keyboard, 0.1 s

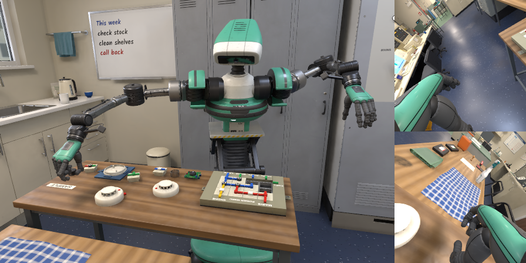R -469 404 842, 0 100 -3, -28 -3 -96, 18, tips 17 24 106, 17 70 108, 6 44 75, -10 40 66, -21 39 60. L 597 252 960, 1 100 0, 1 0 100, 96, tips 15 12 123, 21 -106 124, 4 -106 125, -13 -107 122, -28 -104 102. Base. Camera 1287, -1 28 96, 100 3 0

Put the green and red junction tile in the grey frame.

B -1 1 -0.3
